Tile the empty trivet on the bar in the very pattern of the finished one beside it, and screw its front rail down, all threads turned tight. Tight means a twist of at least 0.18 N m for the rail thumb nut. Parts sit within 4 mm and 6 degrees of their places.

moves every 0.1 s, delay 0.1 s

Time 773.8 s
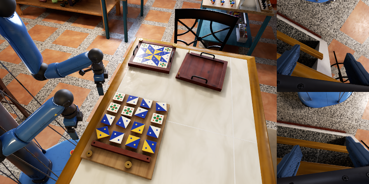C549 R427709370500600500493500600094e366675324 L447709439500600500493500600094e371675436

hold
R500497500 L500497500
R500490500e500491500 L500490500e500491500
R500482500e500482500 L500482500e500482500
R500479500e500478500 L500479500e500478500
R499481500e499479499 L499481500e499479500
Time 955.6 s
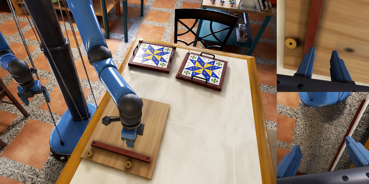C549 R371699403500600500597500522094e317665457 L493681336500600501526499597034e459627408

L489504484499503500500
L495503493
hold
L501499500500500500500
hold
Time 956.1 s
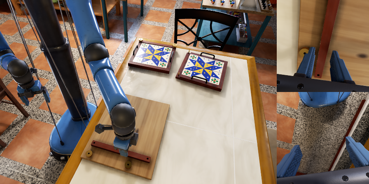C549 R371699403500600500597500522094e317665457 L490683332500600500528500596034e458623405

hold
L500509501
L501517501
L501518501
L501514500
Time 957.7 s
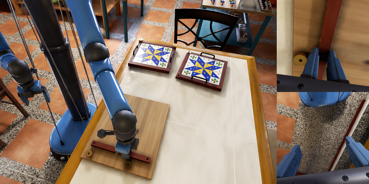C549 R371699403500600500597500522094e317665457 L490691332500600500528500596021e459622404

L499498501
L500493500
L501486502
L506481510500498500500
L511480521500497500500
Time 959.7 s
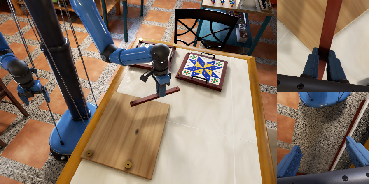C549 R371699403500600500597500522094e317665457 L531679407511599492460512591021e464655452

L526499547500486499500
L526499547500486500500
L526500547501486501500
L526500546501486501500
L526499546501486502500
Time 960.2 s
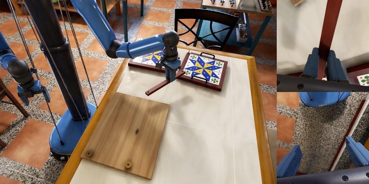C549 R371699403500600500597500522094e317665457 L544679431512599495439511579021e468654459

L525499547501486503500
L525499547501486504500
L525500546501486505500
L526500547501486506500
L526501547501486505500
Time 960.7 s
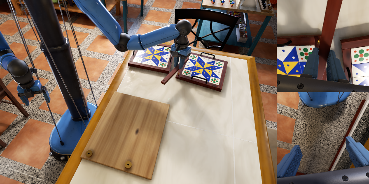C549 R371699403500600500597500522094e317665457 L559679459503600499418503557021e482647469

L526501546501487504500
L524502543500489502500
L520503538500492500500
L515504527500495499500
L510504517501497499500
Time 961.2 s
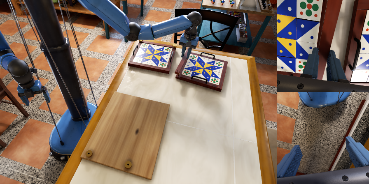C549 R371699403500600500597500522094e317665457 L571681481500600499409500541021e493638478

L504503508
L501501502500500500500
hold
hold
hold
L499501500
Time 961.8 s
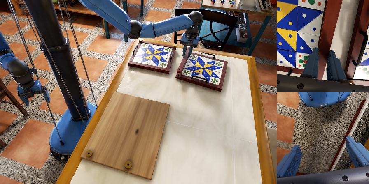C549 R371699403500600500597500522094e317665457 L572682483500600500408500540021e494637479

L500504500
L500505500
L500505500
L499505501498500498500
L499504502496500497500
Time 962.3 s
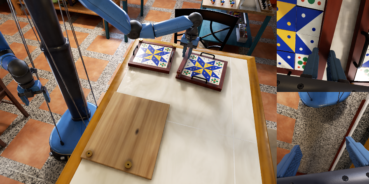C549 R371699403500600500597500522094e317665457 L572685483500600500409500540021e493638479

L499503502496500497500
L499504501
L499505501
L499506501500500501500
L499506500501500502500
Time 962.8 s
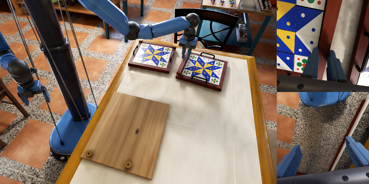C549 R371699403500600500597500522094e317665457 L572687483504600495409506540021e491640480

L500505499504500503500
L500503499505500503500
L500502499
L500502499
hold
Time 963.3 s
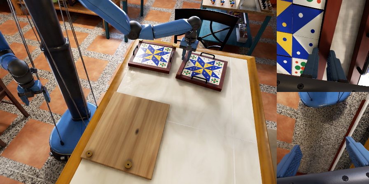C549 R371699403500600500597500522094e317665457 L572689483500600500408500540021e493638479

hold
hold
L500500500501500500513
hold
hold
hold
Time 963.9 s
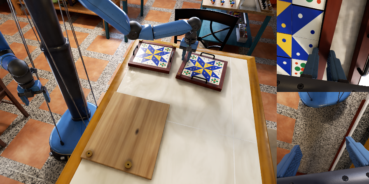C549 R371699403500600500597500522094e317665457 L572690483500600501408500540026e493638478

hold
hold
L499497500
L499489500
L497484497500500500504
L489484487
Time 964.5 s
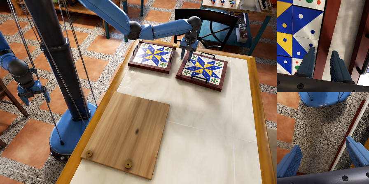C549 R371699403500600500597500522094e317665457 L572687483500600501408500540034e492638478

L480488475
L473490466
L468493461499499499500
L466496459499499495500
L466498458498499492500
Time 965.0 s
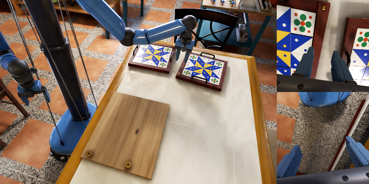C549 R371699403500600500597500522094e317665456 L559681466503600500408502539038e480649471

L466499458498499492500
L466499459497499494500
L467500459497499496500
L467500459497499497500
L467500459496499498500
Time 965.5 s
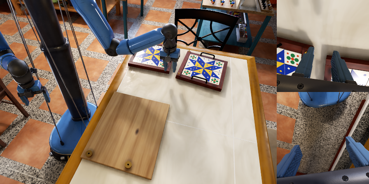C549 R371699403500600500597500522094e317665456 L541681443515599497409515537038e461658465

L467501459496499499500
L467500459497499500500
L466500459497499500500
L467500459496499501500
L467500459496499502500
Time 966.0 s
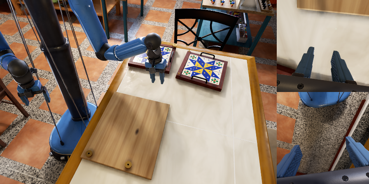C549 R371699403500600500597500522094e317665456 L522681420518598491408520534038e451661461

L467500459497499502500
L467500459497499502500
L467500459497499503500
L466500458498500503500
L466499458499500503500
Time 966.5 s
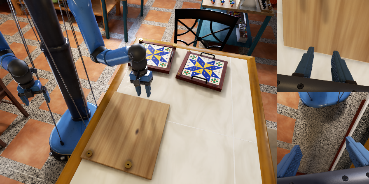C549 R371699403500600500597500522094e317665456 L506681400514598487407518532038e447661456

L467499459499499503500
L467500459499499504500
L467500459500499504500
L467500459501499504500
L467499459502499504500
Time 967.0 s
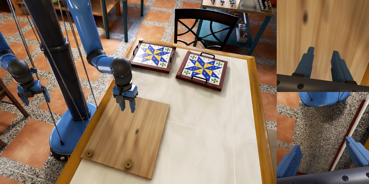C549 R371699403500600500597500522094e317665457 L486681374508599487405512530038e445658443

L466499459503499504500
L466500459505499504500
L467501459507499504500
L467501458507499503500
L467502459505499502500
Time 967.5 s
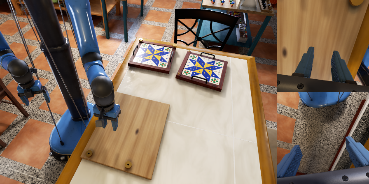C549 R371699403500600500597500522094e317665457 L468681351501600497404502528038e443647423

L468504461
L470507464500499501500
L475509470
L484509480
L492508489
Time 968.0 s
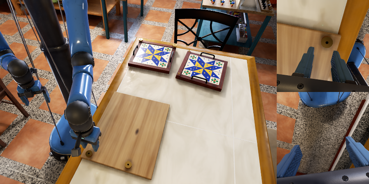C549 R371699403500600500597500522094e317665457 L453684333500600501404500527038e439638411

L497504495
hold
hold
hold
hold
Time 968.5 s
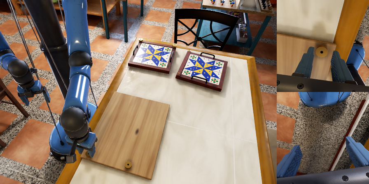C549 R371699403500600500597500522094e317665457 L451686330500600500404500527038e438636409

L501506501
L502513501
L502515502
L501512501
L500507501
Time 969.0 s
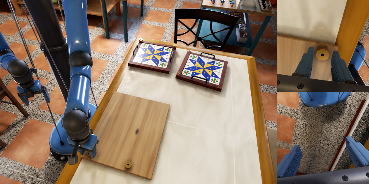C549 R371699403500600500597500522094e317665457 L452692331500600500404500527038e439636409

L500502500
hold
L500499500500500500479
hold
hold
hold
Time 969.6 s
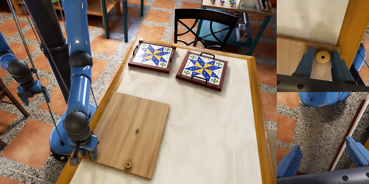C549 R371699403500600500597500522094e317665457 L452693331500600500404500527038e439636409

hold
hold
L500499500
L500492500
L501485502
L507481509500499500500
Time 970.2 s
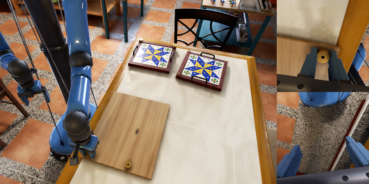C549 R371699403500600500597500522094e317665457 L452690331500600500404500527027e439637410

L516480518500497500500
L526483528500495500500
L532488536500493500500
L535492539498491499500
L536494539496490498500
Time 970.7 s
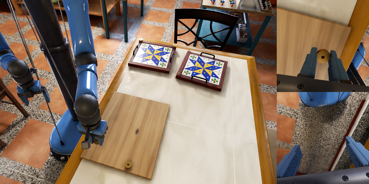C549 R371699403500600500597500522094e317665457 L464682344500600498402500518027e444646421

L536496540495488498500
L535498540494487498500
L535500539495488498500
L536500539496488497500
L536500539497488498500
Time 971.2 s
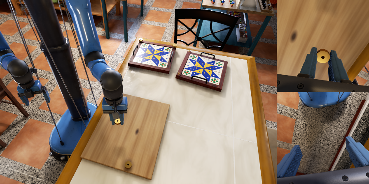C549 R371699403500600500597500522094e317665457 L483681366505599489400504496027e447656439

L535500539498487498500
L536500539499487498500
L536500539499488499500
L535500539499488499500
L535500540500488499500
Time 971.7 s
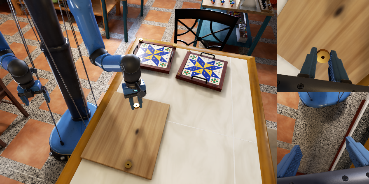C549 R371699403500600500597500522094e317665457 L503681388510599486404506472027e450659450

L535500540500487499500
L536499539500487499500
L536499539501488500500
L536500539501488501500
L535500539501487501500
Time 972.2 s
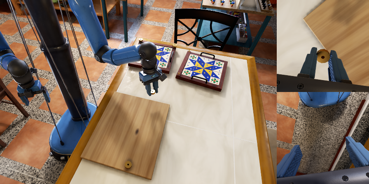C549 R371699403500600500597500522094e317665457 L522681410514599490413507450027e456659457

L535500539502487501500
L535499539502488502500
L536500539502488503500
L536501539502488504500
L535502539502489505500
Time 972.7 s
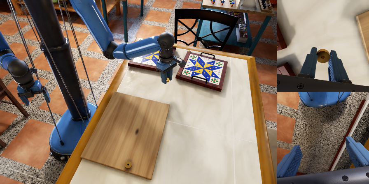C549 R371699403500600500597500522094e317665457 L540681429511599495426505433027e466656460

L532502536503491506500
L528503532503493507500
L521504523502495505500
L513504514501497502500
L506502507
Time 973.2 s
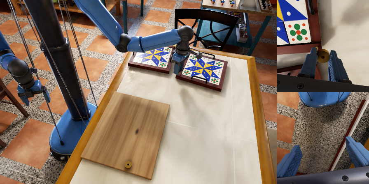C549 R371699403500600500597500522094e317665457 L556683448500600500438500422027e482647464

L501500502
hold
hold
hold
L500502500
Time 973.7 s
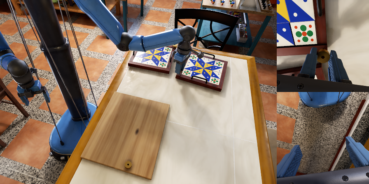C549 R371699403500600500597500522094e317665457 L557684449500600500438500422027e482647464

L500505500
L500505499
L500505499
L500505500
L500506500
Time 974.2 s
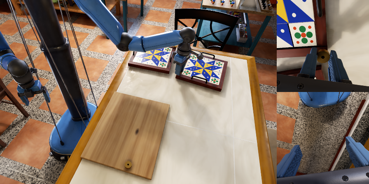C549 R371699403500600500597500522094e317665456 L557686449500600500438500422027e481647464

L500504500
hold
hold
hold
L500500500500522500500
L500500500500544500500
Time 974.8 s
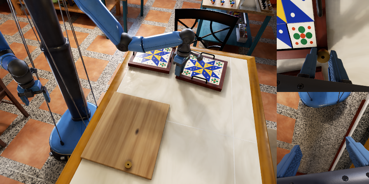C549 R371699403500600500597500522094e317665457 L557687449500600500435500424027e481647465

L500500500500552500500
L500500500500553500500
L500500500500553500500
L500500500500553500500
L500500500500553500500
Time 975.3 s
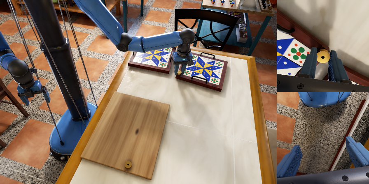C549 R371699403500600500597500522094e317665457 L557687449500600500401500512027e481647465

L500500500500553500500
L500500500500553500500
L500500500500553500500
L500500500500553500500
L500500500500553500500
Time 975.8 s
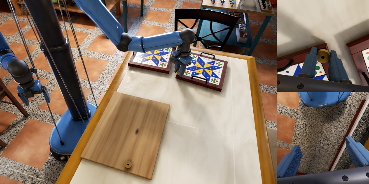C549 R371699403500600500597500522094e317665457 L557687449500600500448500586027e481647465

L500500500500553500500
L500500500500553500500
L500500500500552500500
L500500500500553500500
L500499500500553500500
